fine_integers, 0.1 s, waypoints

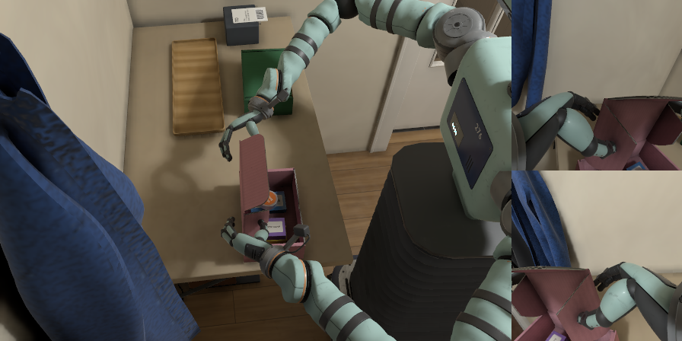R 539 -84 1016, -4 89 -46, 99 9 8, 48, tips 12 8 104, 18 69 105, 3 69 105. L 530 99 1016, 3 -88 -47, -100 0 -8, 48, tips 12 -8 104, 18 -69 105, 4 -68 105. Base. Camera 514 599 1881, -1 -59 -80, -100 2 -1
53863,-8377,101596,-14517,-16605,-9660,4783,1173,816,10420,1794,6852,10528,329,6867,10520,53028,9889,101617,15392,-16187,10052,4768,1226,-831,10424,1760,-6870,10508,361,-6848,10525,0,0,0

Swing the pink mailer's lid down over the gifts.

54067,-8181,101796,-13888,-17006,-9260,4834,1424,824,10425,1798,6850,10531,333,6881,10522,53224,9685,101817,14696,-16628,9642,4780,1467,-950,10423,1768,-6906,10494,306,-6815,10528,8,-24,-1
